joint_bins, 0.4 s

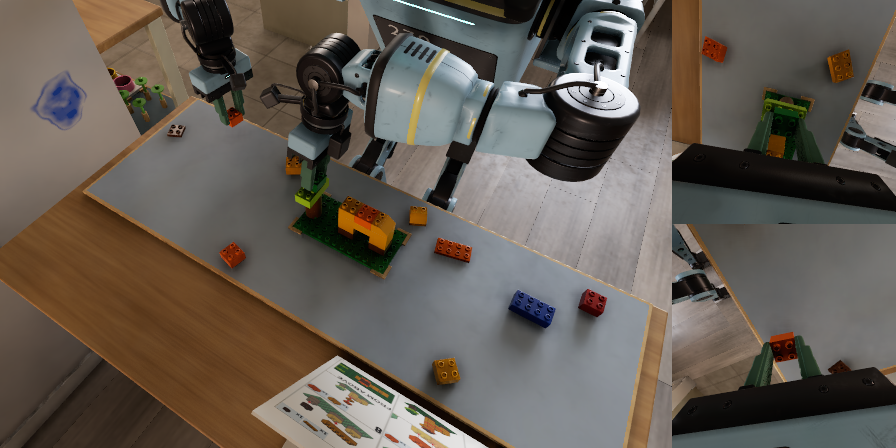R joints 134 71 -106 130 88 -83 -20, 403 -310 65, -1 0 -100, 98 -19 -1, 30. L joints 131 11 -92 97 89 -83 -4, 493 -39 119, 10 -10 -99, -99 -1 -10, 30. Torso joints 266. Base. Camera 877 240 660, -49 -29 -82, -53 85 1

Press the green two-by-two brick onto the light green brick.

128 128 128 128 128 128 128 1 129 124 125 121 131 128 126 0 127 128 128 128
